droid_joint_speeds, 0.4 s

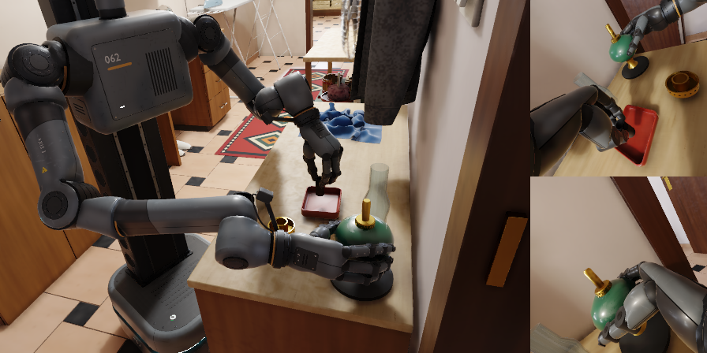R joints 34 21 -36 77 57 -15 59, 719 26 97, 17 95 -26, 99 -17 3, 96, tips 17 -9 123, 29 103 124, 6 105 125, -17 99 121. L joints 9 35 -24 127 18 -83 32, 521 181 75, 0 1 -100, -99 15 0, 14, tips 17 -29 123, 25 -61 125, 6 -57 125, -14 -43 56. Torso joints 525. Base. Camera 967 -439 549, -61 60 -52, 73 68 -8

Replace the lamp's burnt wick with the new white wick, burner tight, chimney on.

[0.00, 0.00, 0.00, 0.00, 0.00, 0.00, 0.00, 0.15, 0.000, 0.000, 0.000, 0.002, 0.002, 0.001, 0.000, -0.003, 0.000, 0.000, 0.000, 0.000, -0.07, -0.01, -0.05, -0.08, -0.07, 0.14, -0.01, 1.00, 0.000, 0.000, 0.000, 0.000, 0.000, 0.000, 0.000, 0.000, 0.000, 0.000, 0.000, 0.000, 0.000, 0.000, 0.000, 0.000]
